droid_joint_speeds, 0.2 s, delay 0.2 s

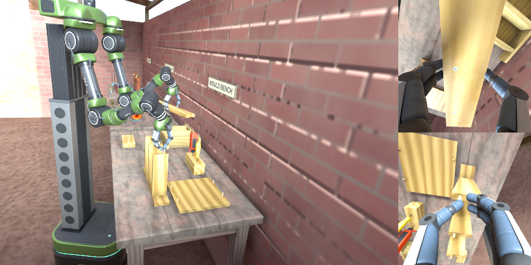R joints 28 13 106 36 -97 127, 529 -386 285, 1 0 -100, -80 -60 0, 6, tips 0 -11 144, 12 12 147, -12 12 147. L joints -15 10 123 -37 -108 -140, 489 180 349, -3 2 -100, 70 72 -1, 68, tips 0 43 145, 12 -43 146, -12 -43 146. Torso joints 749. Base. Camera 720 -1508 745, -2 95 -31, 100 5 8

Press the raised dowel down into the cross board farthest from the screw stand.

[0.00, -0.02, -0.08, 0.00, 0.08, -0.06, 0.93, 0.000, -0.005, 0.006, 0.000, 0.000, 0.000, 0.000, 0.000, 0.000, 0.00, 0.01, -0.01, 0.00, 0.00, 0.00, 0.58, 0.000, 0.000, 0.000, 0.000, 0.000, 0.000, 0.000, 0.000, 0.000, -0.001, 0.000, 0.000, 0.00]
